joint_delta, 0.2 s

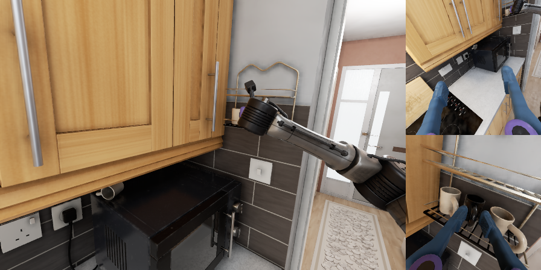R joints 133 53 -105 85 23 -101 -113, 545 -560 284, 39 -92 -5, -92 -39 2, 24. L joints 37 68 40 121 -63 85 7, 316 355 214, 69 -70 -19, -71 -70 0, 100. Torso joints 299. Camera 306 40 332, 59 -78 -20, -79 -61 5

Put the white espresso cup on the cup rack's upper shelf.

R505494507524505471501500 L500499502500500502500500
